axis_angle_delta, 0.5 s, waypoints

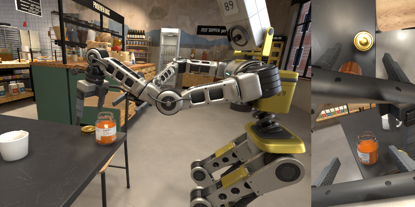R 507 198 110, 31 91 -29, 95 -29 9, 104. L 635 245 93, 21 -6 -97, -27 -96 0, 88. Camera 269 824 310, 18 -95 -26, -98 -21 6

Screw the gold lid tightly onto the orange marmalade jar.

right position: 1.4 2.2 -3.2; rotation: 0.57 0.39 -0.73 9.6
left position: 0.7 -0.3 -2.0; rotation: 0.31 0.92 -0.22 1.8
